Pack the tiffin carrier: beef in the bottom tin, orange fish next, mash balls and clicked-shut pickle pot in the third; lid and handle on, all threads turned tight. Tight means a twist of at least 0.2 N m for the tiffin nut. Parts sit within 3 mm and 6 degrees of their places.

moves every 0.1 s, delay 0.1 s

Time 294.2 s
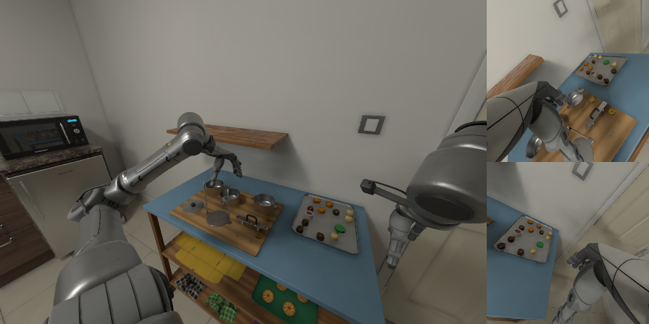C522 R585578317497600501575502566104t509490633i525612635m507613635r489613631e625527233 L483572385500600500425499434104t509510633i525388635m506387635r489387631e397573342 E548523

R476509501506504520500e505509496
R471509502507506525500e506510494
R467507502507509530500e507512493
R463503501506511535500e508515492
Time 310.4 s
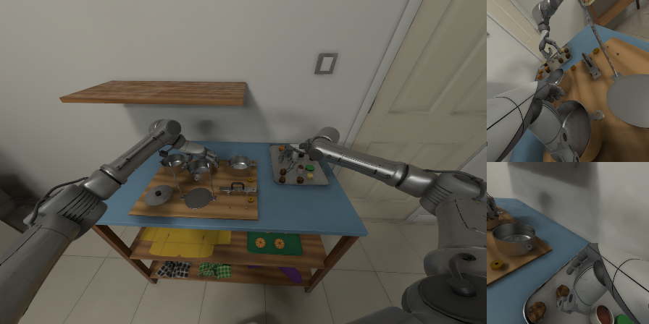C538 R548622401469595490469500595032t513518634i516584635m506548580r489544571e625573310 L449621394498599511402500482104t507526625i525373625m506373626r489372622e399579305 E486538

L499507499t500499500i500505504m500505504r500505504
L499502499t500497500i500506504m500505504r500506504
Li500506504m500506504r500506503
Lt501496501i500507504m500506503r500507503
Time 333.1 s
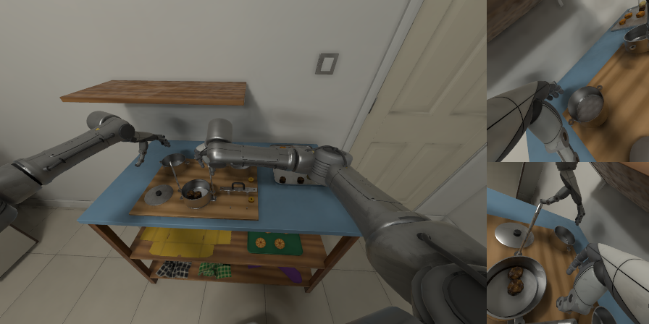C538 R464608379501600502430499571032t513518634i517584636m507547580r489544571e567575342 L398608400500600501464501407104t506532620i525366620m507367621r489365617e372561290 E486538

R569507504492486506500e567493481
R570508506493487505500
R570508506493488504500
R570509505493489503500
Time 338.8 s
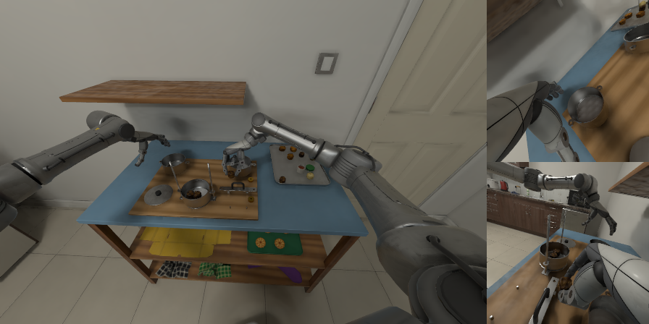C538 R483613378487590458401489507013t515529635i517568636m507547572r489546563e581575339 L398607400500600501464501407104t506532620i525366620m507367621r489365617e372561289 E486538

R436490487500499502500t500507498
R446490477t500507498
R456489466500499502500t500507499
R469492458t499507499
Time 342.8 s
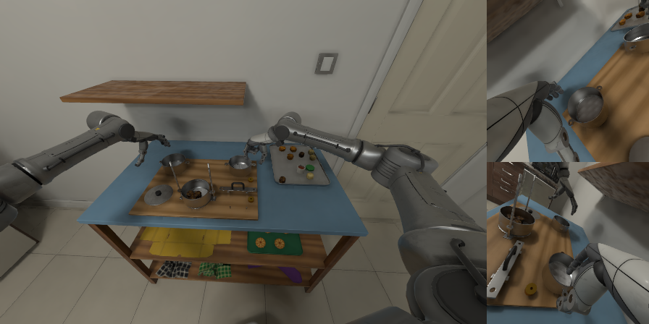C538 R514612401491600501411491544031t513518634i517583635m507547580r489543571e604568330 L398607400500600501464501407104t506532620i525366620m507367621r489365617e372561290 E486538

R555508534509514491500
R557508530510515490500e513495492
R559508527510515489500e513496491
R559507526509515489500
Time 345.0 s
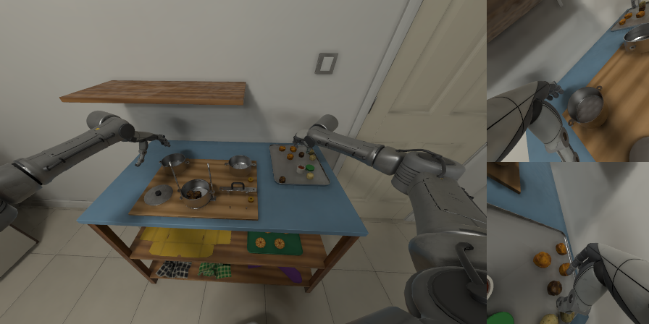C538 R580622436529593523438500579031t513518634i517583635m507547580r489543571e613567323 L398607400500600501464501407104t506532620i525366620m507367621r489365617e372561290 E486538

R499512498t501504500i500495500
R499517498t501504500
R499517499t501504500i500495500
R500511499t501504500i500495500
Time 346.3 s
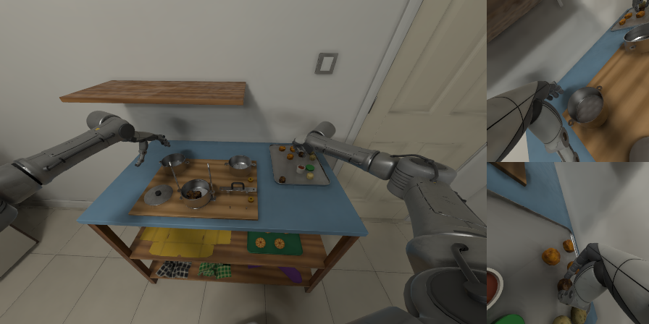C538 R580629436529593523438500579012t515529634i517569636m507547580r489543571e612571323 L398607400500600501464501407104t506532620i525366620m507367621r489365617e372561290 E486538

R500498498m500500497r500500497
R500496498t501507499i501494499m500500496
R499488498m500500497r500500497
R499479499i501494499m500500497r500500497
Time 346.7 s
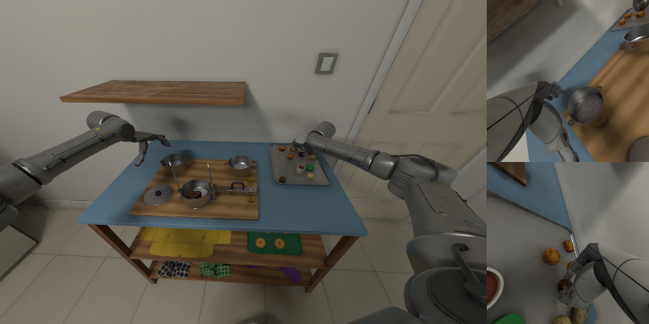C538 R580629436529593523438500579011t515529634i517567635m507547577r489543569e612571323 L398607400500600501464501407104t506532620i525366620m507367621r489365617e372561290 E486538

R497474498500501500500t500506499m500500497
R493475496500502500500t500506499m500500497r500501498e499489503
R480481490500504499500t500506498r500501498e497492504
R467486484500506498500t500507498m500500498
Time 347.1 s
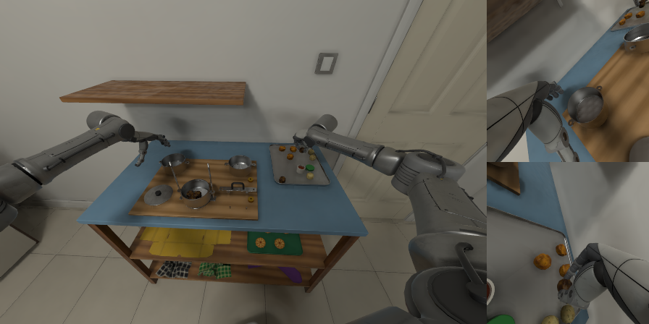C538 R579621436529593523439500579011t515530634i517567636m507547574r489544566e613567323 L398607400500600501464501407104t506532620i525366620m507367621r489365617e372561290 E486538

R451492476499508498500
R440494472499509498500
R435493470499510498500
R435490469500511498500
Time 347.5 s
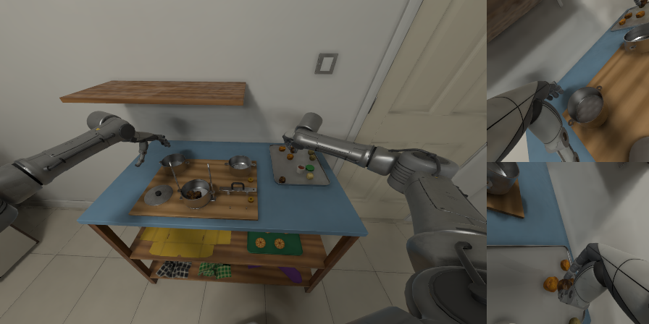C538 R564617428533592519447501585011t515530634i517567636m507547572r489544564e610568325 L398608400500600501464501407104t506532620i525366620m507367621r489365617e372561290 E486538

R435487469500511498500e464505521
R435486469499511498500
R435486469498511498500
R435487469498510498500
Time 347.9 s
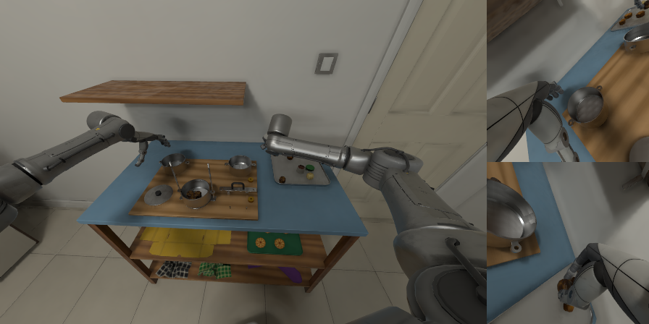C538 R534612415538591513462503593011t515530634i517567636m507547572r489544564e597571333 L398607400500600501464501407104t506532620i525366620m507367621r489365617e372561290 E486538

R435489469499510498500
R435491468499509498500e438502517
R435494466499508498500e436502513
R437497466499508498500e435504508
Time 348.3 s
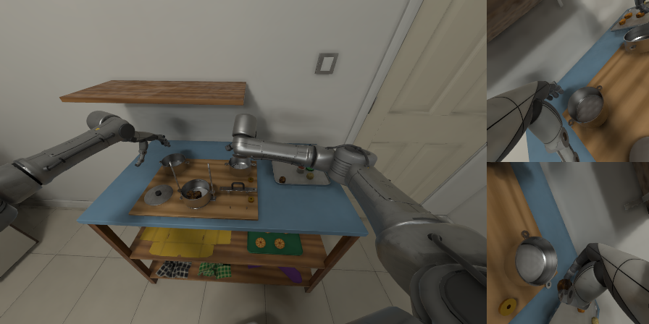C538 R511608403541591507475504597011t515530634i517567636m507547572r489544564e575573341 L398607400500600501464501407104t506532620i525366620m507367621r489365617e372561290 E486538

R438500465498507498500e436498505
R438501463498507499500e438481505
R440501461499507499500e443468503
R444500459500507499500e443460500
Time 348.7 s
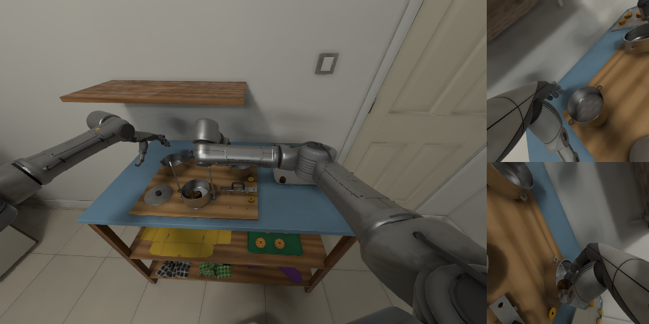C538 R482607387544590500487507599011t515530634i517567636m507547572r489544564e550570344 L398607400500600501464501407104t506532620i525366620m507367621r489365617e372561289 E486538

R451498456499507499500e446457496
R460497455499508500500e451458493
R476498459499508500500e464465493
R490501465498508500500e477473493 Le504499504
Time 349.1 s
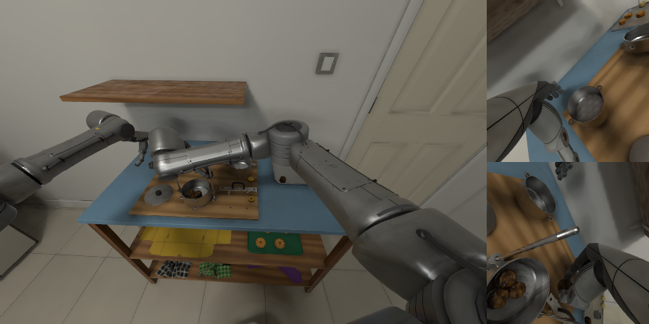C538 R463607372546589495496507600011t515530634i517567636m507547572r489544564e528553343 L398607400500600501464501407104t506532620i525366620m507367621r489365617e372561290 E486538

R500509478498506500500e487483495 Le504499504
R503520488498504500500e489492496
R502527496499502500500e489495496
R501530499e489497496
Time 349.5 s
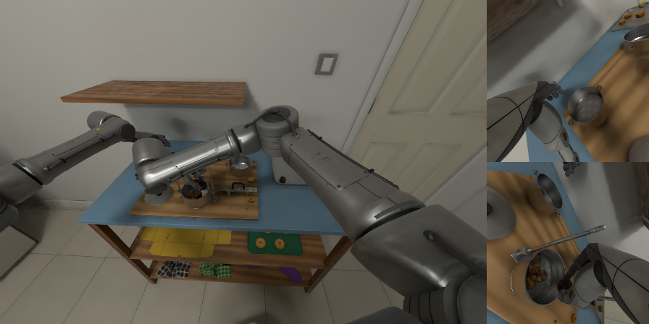C538 R458611360546588490506508599011t515530634i517567636m507547572r489544564e521545341 L398607400500600501464501407104t506532620i525366620m507367621r489365617e372562290 E486538

R501527500e489498496
R502524499e492504497
R501513500
R501504499t500506499i501493498r500501499
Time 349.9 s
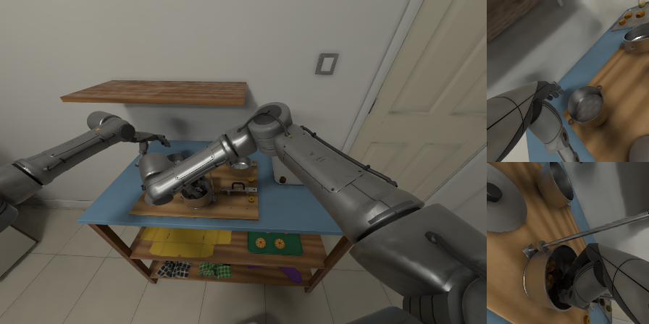C538 R458623359546588489507509599011t515530634i517567636m507547572r489544564e518544339 L398608400500600501464501407104t506532620i525366620m507367621r489365617e372561290 E486538

hold
hold
hold
hold
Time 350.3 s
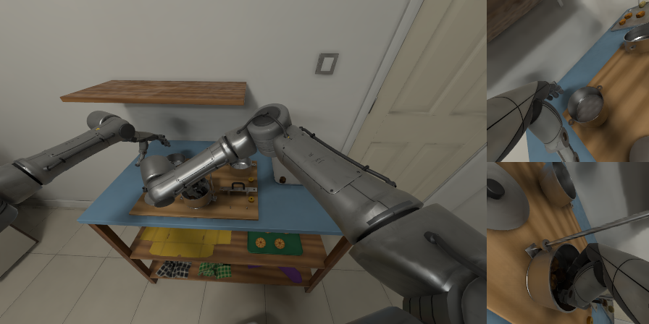C538 R458625359546588489507509599011t515530634i517566636m507547572r489545563e517544339 L398607400500600501464501407104t506532620i525366620m507367621r489365617e372561290 E486538

R502499500
R503499500
hold
R502499499
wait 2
Rt500504499i500497499
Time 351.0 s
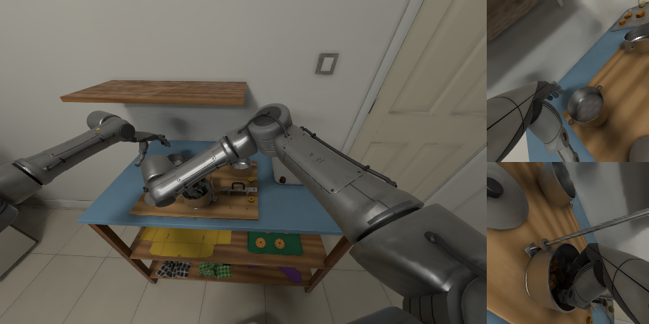C538 R459625359546588489507509599011t515530634i517566636m507547572r489545563e518544339 L398607400500600501464501407104t506532620i525366620m507367621r489365617e372561290 E486538

R501496499t500501500i500499500
R501488499t500499500i500501500
R501479499
R501470499t500499500i500501500e499478498
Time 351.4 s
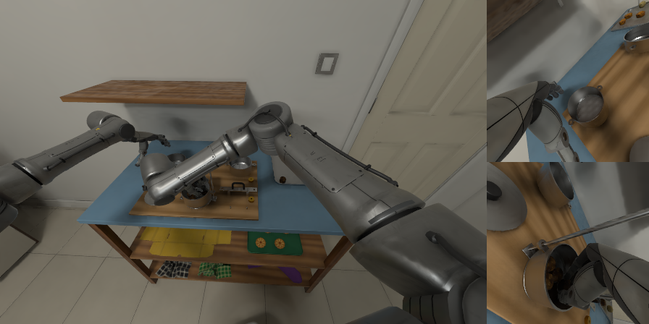C538 R459623359546588489507509599012t515529634i517568636m507547572r489545563e518543339 L398608400500600501464501407104t506532620i525366620m507367621r489365617e372561290 E486538

R502465501t500498500i500504500m500500502r500499502e497465495
R502467507t499495500i499508500m500501504r500499505
R503475515501500501500t499492500i499510500m500501504r500499506
R508484530t498490500i499511500m500501504r500499505
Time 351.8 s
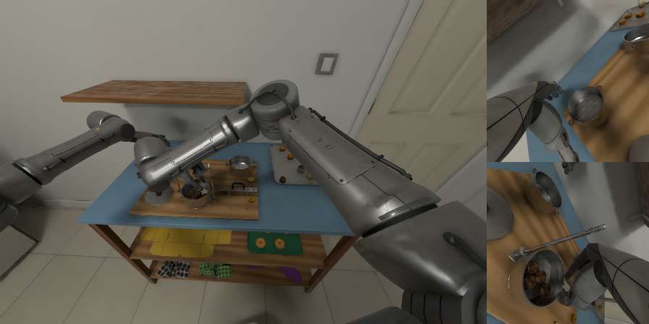C538 R459610361546588489507509599018t514526634i517573636m507548574r489544567e519531339 L398607400500600501464501407104t506532620i525366620m507367621r489365617e372561290 E486538

R515490541501500502500t499492500i500509500r500499503
R528493540501500502500t499496500m500500502e525498508
R540494532502499502500t500499500m500499503r500500501e536493509
R555493523503499502500t500501500
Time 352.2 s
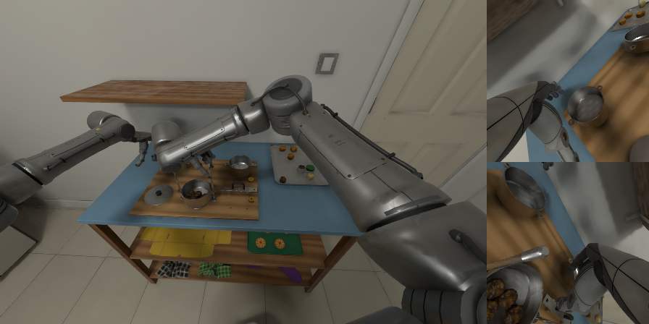C538 R465606375544589490507508599032t513517634i516583636m507548577r489543570e526530340 L399608400500600501464501407104t506532620i525366620m507367621r489365617e373561290 E486538

R565495516503499503500
R571498511502499503500
R573504507501499502500
R572510504502500502500
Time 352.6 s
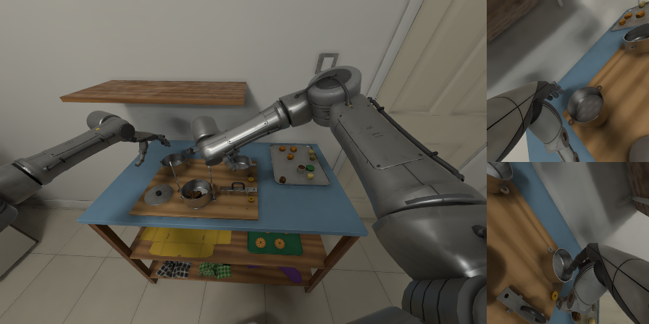C538 R489605383541591494505505600031t513518634i517584636m507547580r489544571e551526344 L398607400500600501464501407104t506532620i525366620m507367621r489365617e372561290 E486538

R570516503502500502500
R569521503502500502500
R566525503501499502500
R563526502501499502500e551513484
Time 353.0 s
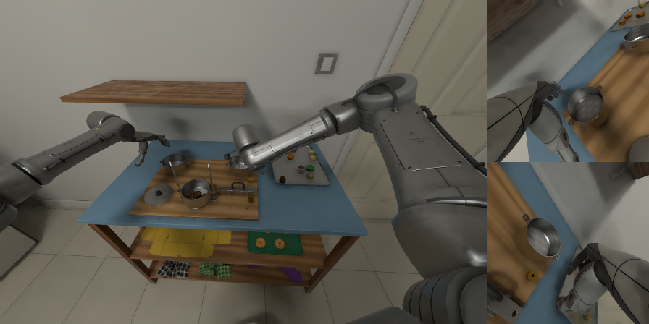C538 R521612385537593497504501600031t513518634i517584636m507547580r489544571e579529341 L398607400500600501464501407104t506532620i525366620m507367621r489365617e372561290 E486538

R556523501e544509483
R542517500501500501500e530509487
R528511500e520507491
R513504500
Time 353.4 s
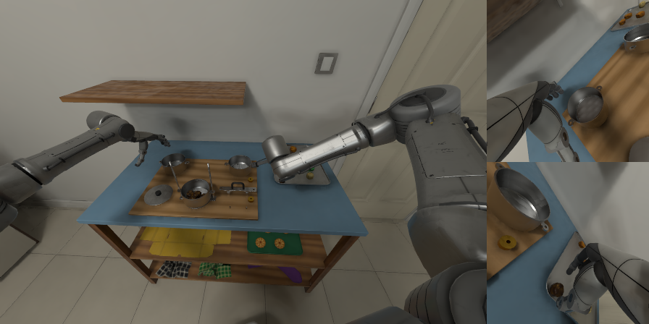C538 R542621386536593499503500600031t513518634i517584636m507547580r489544571e598533334 L398607400500600501464501407104t506532620i525366620m507367621r489365617e372561290 E486538

R504501499
hold
hold
hold
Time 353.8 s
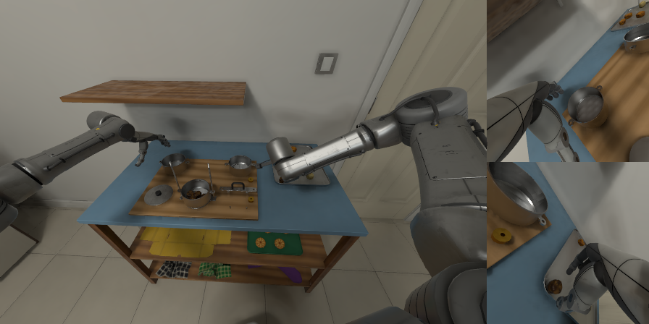C538 R544622386536593499503500600031t513518634i517584636m507547580r489544571e601534332 L398607400500600501464501407104t506532620i525366620m507367621r489365617e372561290 E486538

hold
hold
hold
R499499499
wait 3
R500506499t501504500i500496500
R500513500501500500500t501505500i500494500
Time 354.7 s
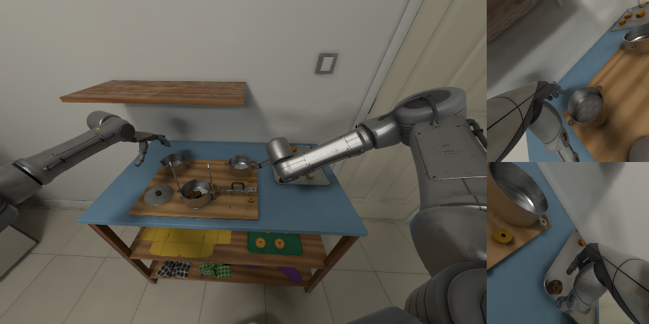C538 R543622386536593499503500600031t513518634i517584636m507547580r489544571e600534333 L398607400500600501464501407104t506532620i525366620m507367621r489365617e372561290 E486538

R500517500t501505500i500494500
R500517499t501505500i500494500
R500511498t501504500i500494500
Rt501505500i500493500
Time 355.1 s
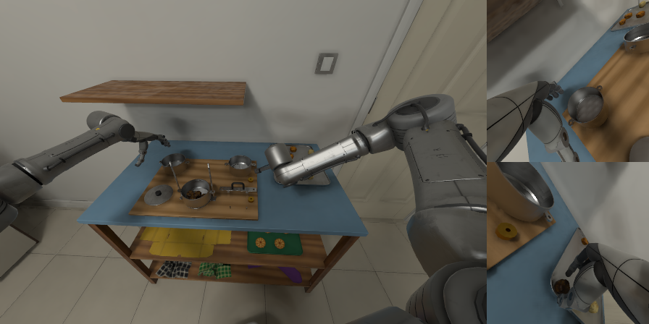C538 R543628386536593499503500600022t514524634i517577636m507547580r489544571e599538334 L398607400500600501464501407104t506532620i525366620m507367621r489365617e372561290 E486538

Rt501505500i500493500
Rt500500499i500493500
Rt500499500i500493500
hold
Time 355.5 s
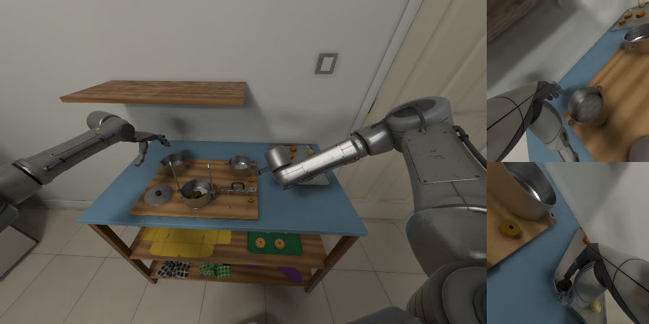C538 R543629386536593499503500600015t515527634i517569636m507547580r489544571e599539334 L398607400500600501464501407104t506532620i525366620m507367621r489365617e372561290 E486538

Rt501506499i501495498m500500499
Rt501507499m500500497r500500497
Rt501509499i501495498
Rt501507499m500500497r500500497
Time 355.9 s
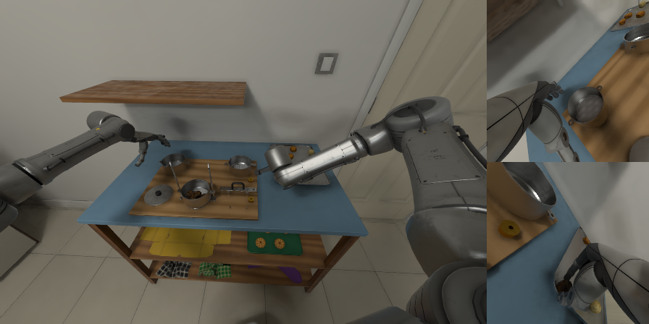C538 R543629386536593499503500600014t515526634i517566636m507547580r489544571e599539334 L398607400500600501464501407104t506532620i525366620m507367621r489365617e372561290 E486538

Ri500494499m500500497r500501497
Rm500500497
R500498500
R500496500
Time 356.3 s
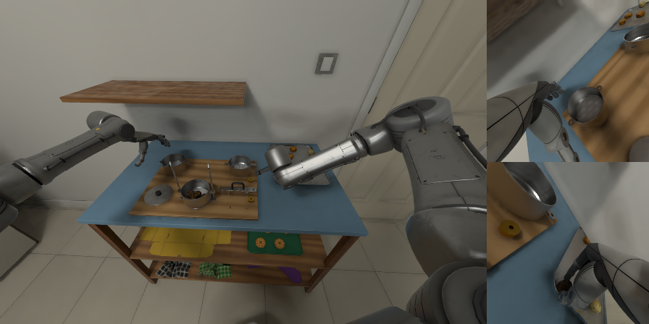C538 R543629386536593499503500600013t515528634i517566636m507548575r489544566e599539334 L398607400500600501464501407104t506532620i525366620m507367621r489365617e372561290 E486538

R500488499t501507499m500500499r500500499
R500480498e500486498
R498475497500498500500i501493498m500500499
R494475495500496500500t500507499m500500499
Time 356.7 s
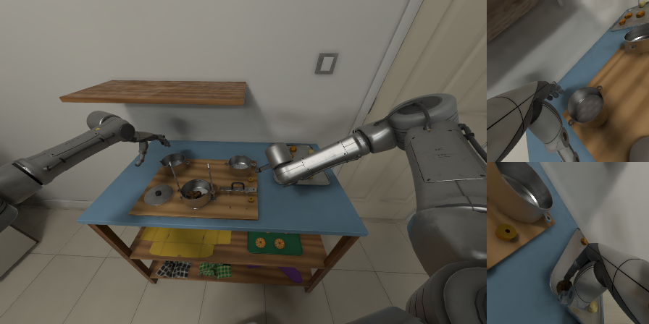C538 R543625386536593499503499600013t515528634i517566636m507548574r489545565e600536333 L398607400500600501464501407104t506532620i525366620m507367621r489365617e372561290 E486538

R484481487500493499500
R472489479500490499500t500507498m500500499r500500499
R456494470500486498500t500508498e478498512
R446496464500484498500t500508498m500500499e468499516
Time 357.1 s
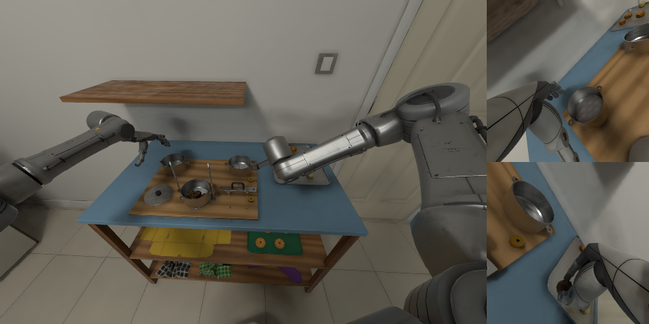C538 R539618383536593502495499600013t515528635i517566636m507548573r489545565e599531333 L398607400500600501464501407104t506532620i525366620m507367621r489365617e372561290 E486538

R440493461500482498500t500508499e462499517
R440490461500481498500e459498516
R441488460500480498500e456496514
R443489459500479498500e455496512
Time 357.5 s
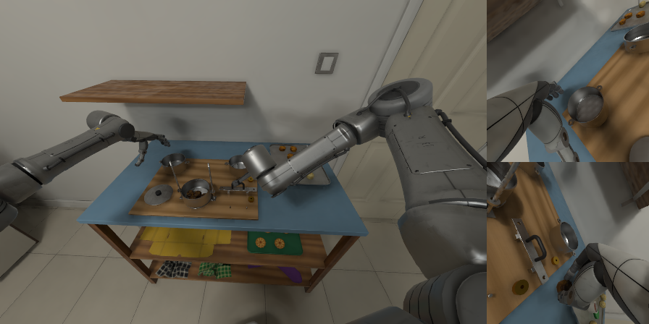C538 R517615369537592512472499596013t515528634i517566636m507548572r489545564e585530339 L398607400500600501464501407104t506532620i525366620m507367621r489365617e372561290 E486538

R443492458500479498500t500508498r500501499e454498511
R441493460500479499500e449498508
R439495467501479499500t500508498m500500499e449499506
R438496477501479499500t500507498e452499503
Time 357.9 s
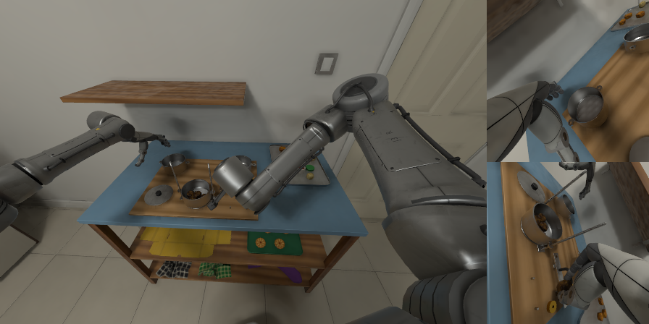C538 R489612351534591524442500581013t515528635i517566636m507548572r489545563e565529344 L398607400500600501464501407104t506532620i525366620m507367621r489365617e372561290 E486538

R443496491501481499500t500507498e462500501
R452494506501484500500t500508498e474499499
R461492524501486500500t500508499e487498499
R469491538501486500500t500508499e499498500
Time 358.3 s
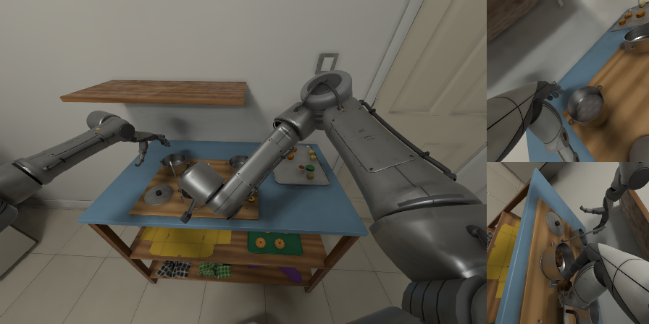C538 R465610347529589535422501563013t515528634i517566636m507548571r489546563e547528344 L398607400500600501464501407104t506532620i525366620m507367621r489365617e372561290 E486538

R479494544501487501500t500508499e507502501
R487499542501489501500t500508498
R495508529501492501500t500508498
R499516516500495501500t500508498
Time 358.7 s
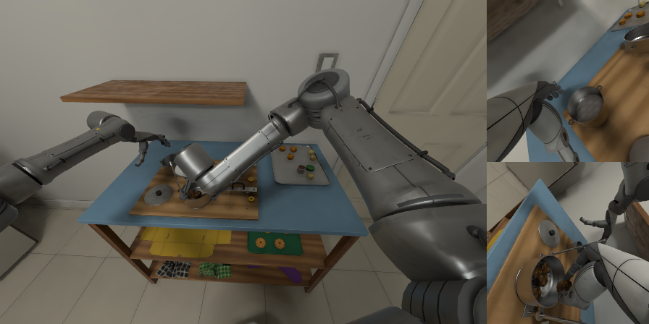C538 R455608361524589540413501549013t515528635i517566636m507548571r489546563e547527344 L398607400500600501464501407104t506532620i525366620m507367621r489365617e372561290 E486538

R502525506500497501500t500507498
R502531502t499507498
R502530501t499508498e497525503
R502524501t499508499
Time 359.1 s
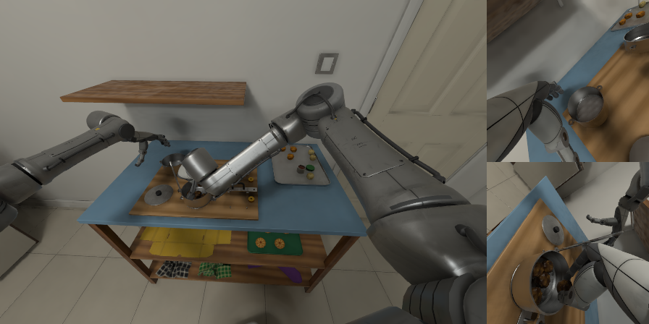C538 R453618367521589541410501543013t515528634i517566636m507548571r489546563e547536345 L398607400500600501464501407104t506532620i525366620m507367621r489365617e372561290 E486538

R502512500t499508499
R501504499t499508499
R501499499t499508498
Rt499508498
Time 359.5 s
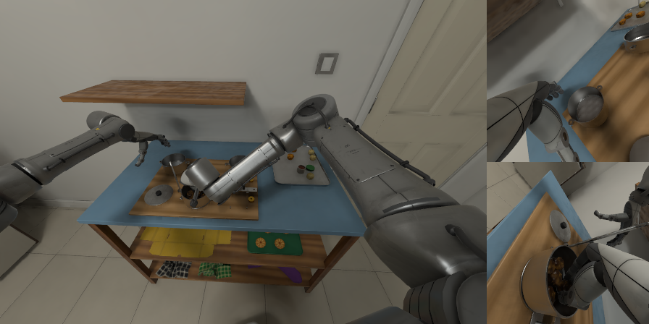C538 R453625367520589541410501543013t515528635i517566636m507548571r489546563e547541346 L398607400500600501464501407104t506532620i525366620m507367621r489365617e372561290 E486538

Rt499508498
Rt499508498
R502499499t499508498
Rt499508498
R502499499t499508498
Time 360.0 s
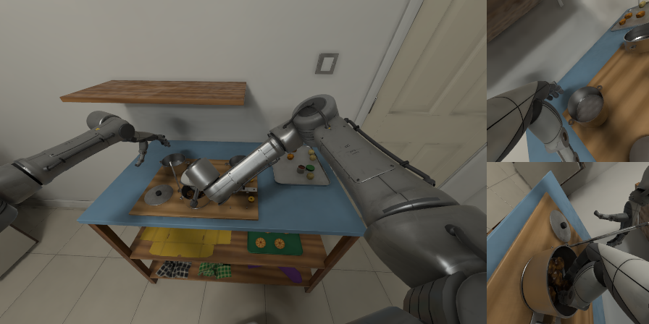C538 R454625367520589541410501543013t515528634i517566636m507548571r489546563e547541346 L398607400500600501464501407104t506532620i525366620m507367621r489365617e372561290 E486538

Rt499508498
Rt499508498
Rt499508498
R501498500t500504499i501497499
Rt500500501i500499500
R501493499t500499500i500501500
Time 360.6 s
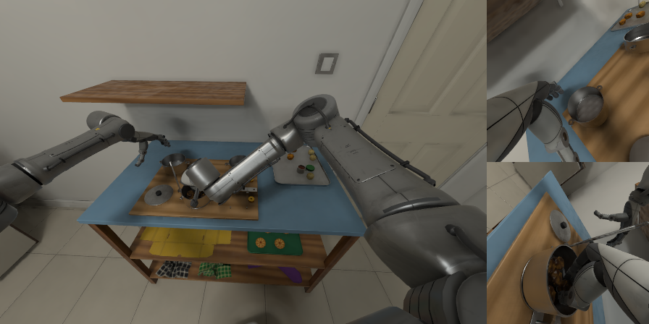C538 R454625367520589541410501543013t515528634i517566636m507548571r489546563e547541346 L398607400500600501464501407104t506532620i525366620m507367621r489365617e372561290 E486538

R501484499
R501474499t500499500i500501500
R501468499t500499500i500502500m500500501r500500501
R501468504500501500500t499496500i499508500m500500502r500499504e500474496
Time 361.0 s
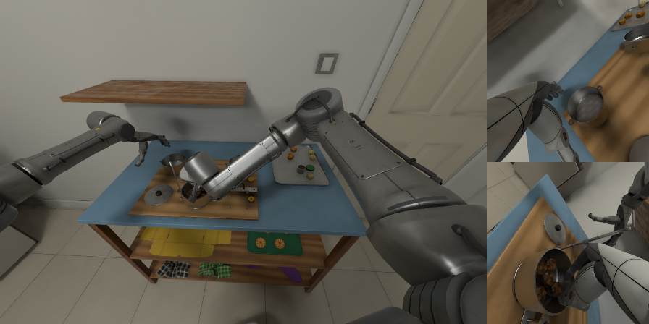C538 R454619367520589541410501543015t515527634i517567636m507548571r489546563e548537345 L398607400500600501464501407104t506532620i525366620m507367621r489365617e372561290 E486538

R500474512499503500500t499493499i499511499r500499505e497479496
R500481528499505501500t499491499i500512499m500500502r500499505
R500485546498507501500t498489500i500511500m499500502r500499504
R505488559498508501500t498490500i500510500m499500506r500499503
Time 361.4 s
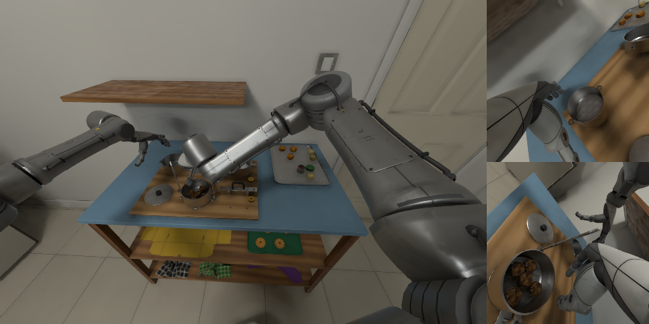C538 R453608373521589540411501546026t514520634i516578635m507548573r489544568e548528344 L398607400500600501464501407104t506532620i525366620m507367621r489365617e372561290 E486538

R512492563498508502500t499494500i500507500m500499506e498503501
R522496559499508502500t500498500e504504501
R532499550499508502500t500501500e511507502
R545503538499509502500t500502500e523508502
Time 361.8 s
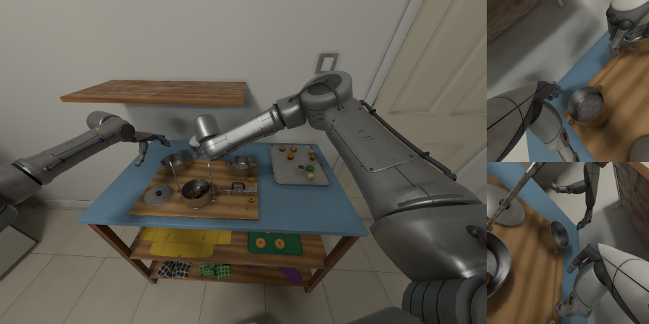C538 R458605397524591534417501556040t512511634i516588635m507547580r489543571e549528344 L398608400500600501464501407104t506532620i525366620m507367621r489365617e372561289 E486538

R557506529499510502500e535507501
R565509521498511503500e542507499
R569511516498511503500e545508497
R568512517498512503500e542508495
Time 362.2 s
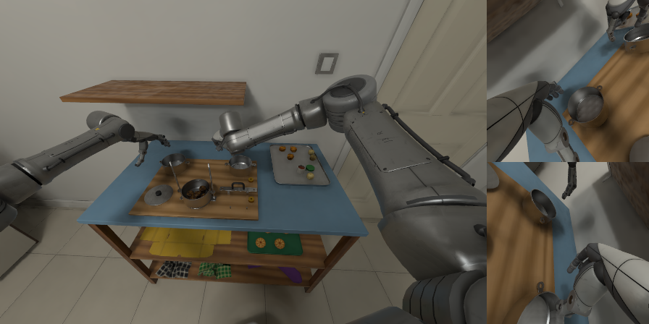C538 R479608410525593528426500567038t512513634i516588635m507547580r489543571e562530344 L398607400500600501464501407104t506532620i525366620m507367621r489365617e372561289 E486538

R565512524497514503500
R562511533497516503500
R558510540497516504500
R557510540498514503500e507512500
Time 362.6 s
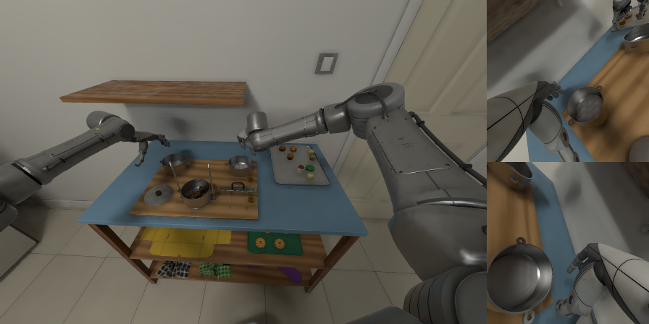C538 R506613420526595519440500580038t512513634i516588635m507547580r489543571e578533342 L398607400500600501464501407104t506532620i525366620m507367621r489365617e372561290 E486538

R558510537499509502500e506511500
R560510535500505501500e508512498
R561509535e504514500
R557508534
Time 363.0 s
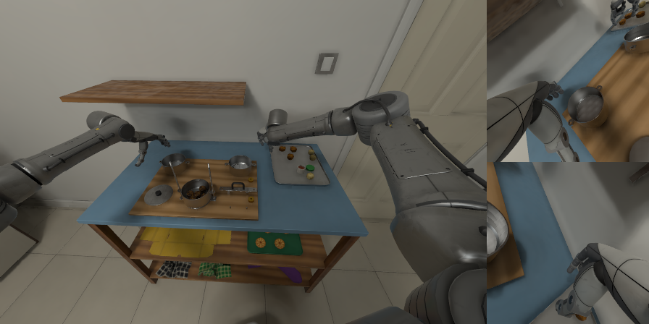C538 R533618438524596512453500588038t512513634i516588635m507547580r489543571e582538341 L398607400500600501464501407104t506532620i525366620m507367621r489365617e372561289 E486538

R553508533
R542507528
R530504519
R517502509
